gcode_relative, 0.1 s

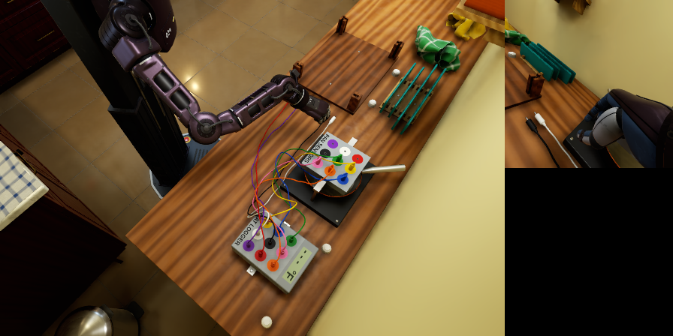R 618 -126 135, 23 19 -95, 95 -26 18, 8, tips 13 25 104, 13 54 106, 5 37 62, -8 33 56, -18 33 50. Base. Camera 476 -764 942, -7 46 -89, 99 12 -2

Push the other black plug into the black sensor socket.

G91 G1 X3.1 Y8.6 Z-9.0 A3.7 B-0.1 C-2.0 S8.1
